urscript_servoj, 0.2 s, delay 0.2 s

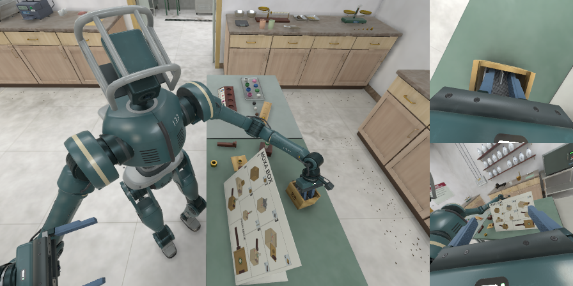R joints 9 47 43 118 -49 87 -18, 328 -307 427, 34 94 -7, 91 -34 -22, 110. L joints 41 44 -28 68 -122 78 -22, 577 404 45, 30 -14 -94, -42 -91 0, 28. Torso joints 461. Base. Camera 582 -217 894, -47 48 -74, 70 71 2
servoj([0.1615, 0.8215, 0.7561, 2.0623, -0.8522, 1.5208, -0.3098]) # right
rq_move(0) # right
servoj([0.7123, 0.7626, -0.4925, 1.1896, -2.1280, 1.3557, -0.3797]) # left
rq_move(190) # left
set_torso([0.461])
set_base([0.000, 0.000, 0.0000])

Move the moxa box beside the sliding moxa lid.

servoj([0.1646, 0.8252, 0.7556, 2.0614, -0.8504, 1.5192, -0.3069]) # right
servoj([0.7059, 0.7721, -0.4672, 1.2228, -2.1318, 1.3874, -0.3699]) # left
set_torso([0.460])
